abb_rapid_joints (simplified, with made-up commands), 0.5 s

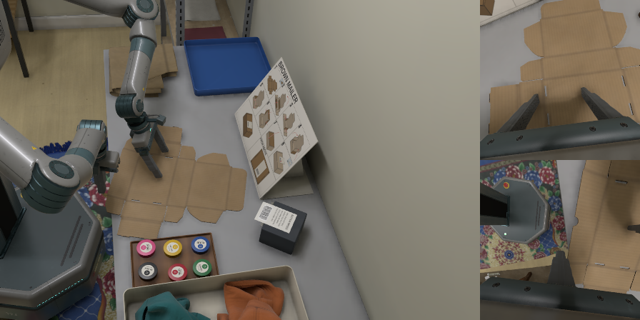R joints 71 30 -116 118 58 -69 8, 412 -118 805, -1 0 -100, 100 0 -1, 0. L joints 69 18 -111 99 42 -70 99, 575 35 798, 35 0 -94, 1 -100 0, 108. Torso joints 821. Base. Camera 837 -1083 2092, 0 67 -74, 99 9 9
T_ROB_R: MoveAbsJ [71.2,29.7,-116.0,117.7,57.6,-68.6,8.0], v10, fine, tool0;
T_ROB_R: g_MoveTo 0.0;
T_ROB_L: MoveAbsJ [68.9,17.7,-110.9,99.0,41.8,-69.7,99.0], v10, fine, tool0;
T_ROB_L: g_MoveTo 108.1;
Set_torso [820.6];
Set_base [0.0,0.0,0.0];

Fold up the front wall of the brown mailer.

T_ROB_R: MoveAbsJ [72.9,30.0,-114.9,116.4,60.1,-68.3,5.4], v40, fine, tool0;
T_ROB_L: MoveAbsJ [67.8,17.3,-111.5,97.1,41.5,-67.9,98.1], v20, fine, tool0;
T_ROB_L: g_MoveTo 108.3;
Set_torso [819.3];
Set_base [-0.1,0.0,0.0];
